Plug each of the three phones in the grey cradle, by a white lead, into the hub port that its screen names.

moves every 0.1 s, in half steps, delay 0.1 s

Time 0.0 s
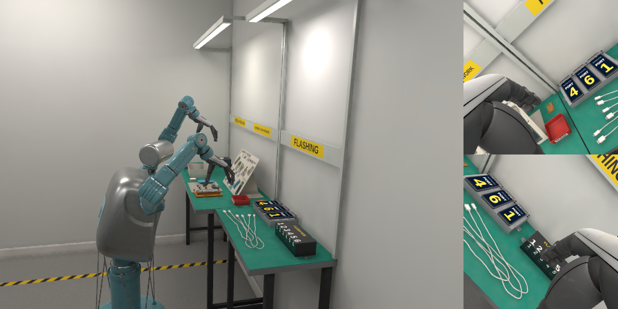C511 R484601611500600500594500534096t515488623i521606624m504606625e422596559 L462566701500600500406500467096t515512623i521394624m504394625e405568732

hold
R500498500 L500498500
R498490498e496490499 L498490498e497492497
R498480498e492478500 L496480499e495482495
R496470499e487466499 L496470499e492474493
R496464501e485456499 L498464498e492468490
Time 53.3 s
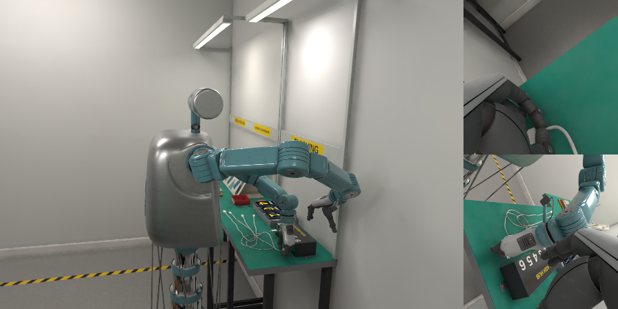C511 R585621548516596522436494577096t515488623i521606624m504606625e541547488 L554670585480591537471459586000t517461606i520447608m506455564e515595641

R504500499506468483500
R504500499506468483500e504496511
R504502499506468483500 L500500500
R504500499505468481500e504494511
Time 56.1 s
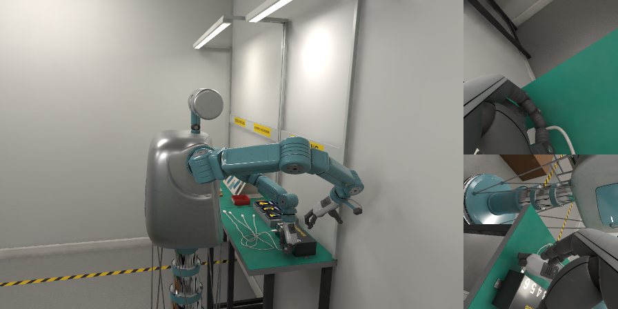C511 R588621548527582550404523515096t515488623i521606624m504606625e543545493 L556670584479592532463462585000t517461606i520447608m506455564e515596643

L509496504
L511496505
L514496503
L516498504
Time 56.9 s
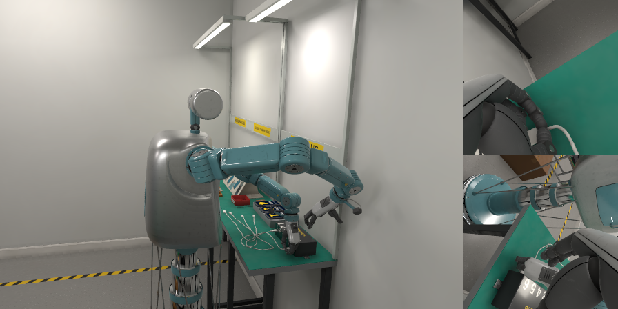C511 R587621548528582550404523515096t515488623i521606624m504606625e543545493 L559669585479592532463462585000t519462607i520447609m506455564e516595640

L522498509
L522500511
L522500509
hold
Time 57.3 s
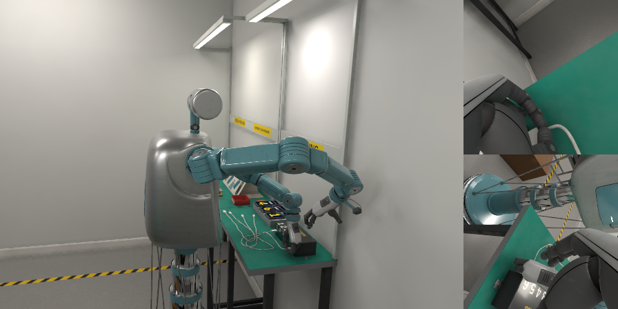C511 R587621548528582550404523515096t515488623i521606624m504606625e543545493 L560669585479592532464462585000t520462607i520447609m506455564e516595639

L515500507
R504502501 L505500503
L500500502
L494500499
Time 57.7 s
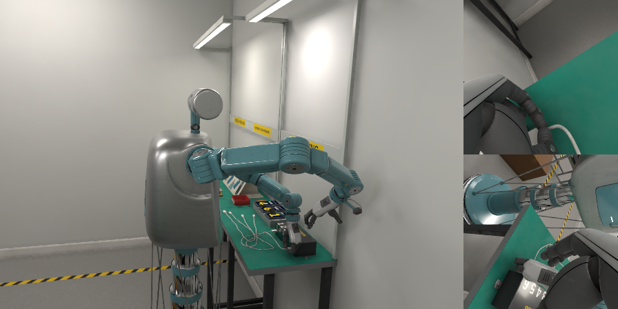C511 R588621548527582550404523515096t515488623i521606624m504606625e543545493 L560669585480592532463462585000t519462607i520447609m506455564e516595640

L492500498
hold
hold
hold
Li501509493
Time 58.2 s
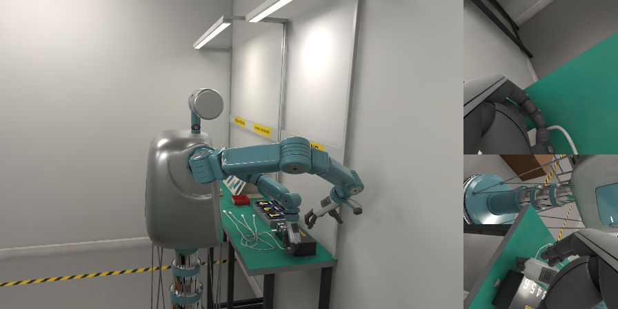C511 R588621548527582550404523515096t515488623i521606624m504606625e543545493 L560669585480592532462462585000t518461607i520447609m506455564e516595640

Lt500496497i500502496m500501504
Lt500503499i499495498m500502508
Lt500506500i499492499m500500507
Lt500507501i498492500m500500506
Lt500504501i499496501
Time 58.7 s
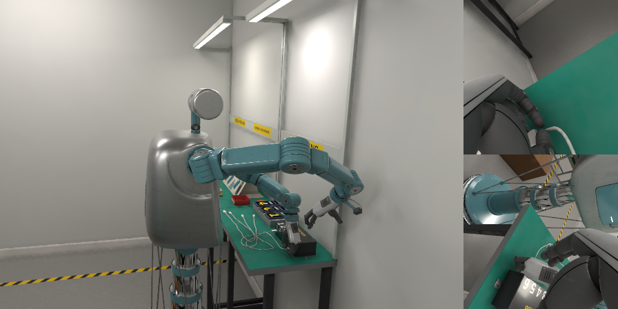C511 R588621548527582550404523515096t515488623i521606624m504606625e543545493 L559669584479592532463462585001t517465606i519441607m506456571e516595640

hold
hold
R500500500499506504500 L498490501500494500500
R498500501498518510500 L489474502500486500500e491514522
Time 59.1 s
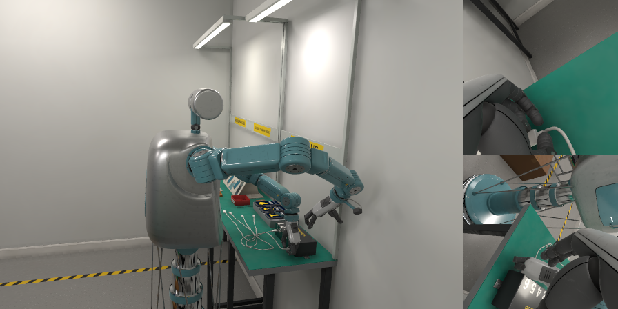C511 R588621548527582550404522517096t515488623i521606624m504606625e543545493 L559668584479592532461462584005t517467607i518439608m506456574e516595641

R498500501496526516500 L482466514500480500500e462562530
R496498501494528517500 L475472546499474496500e427604539
R496500501494530517500 L473480580498470491500e407610546
R495500503496530518500e498502491 L469488600498470489500e400594549
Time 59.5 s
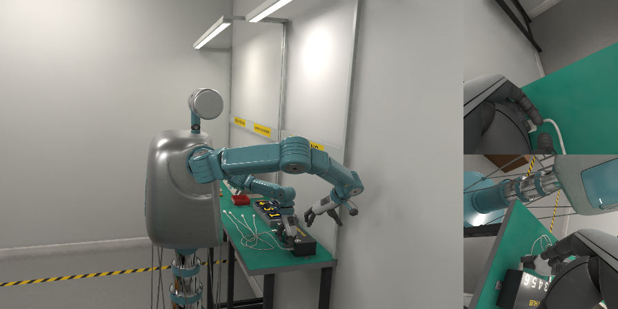C511 R587621548527587541407512535096t515488623i521606624m504606625e543544493 L554662593477594527446465577005t517467607i518439608m506456574e503612649

R496500501496532518500 L463494606498470489500e403574547
R496500501494532519500 L461498606498472491500e405558546
R496500501494532519500 L461498606498472491500e408544542
R495500503494532517500 L462500604498472491500e410534541
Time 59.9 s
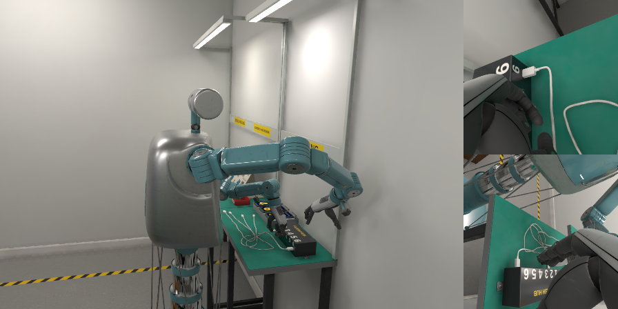C511 R586622548523592532417502556096t515488623i521606624m504606625e543545491 L547661615479596519429471564005t517467607i518439608m506456574e483625659

R494498501496532518500 L462500602500470492500e413526539
R494498501496532518500 L462500602500470492500e414518536
R496500501494532517500 L462500604498472491500e414512536
R498500501494530519500 L462502604498472491500e416506534
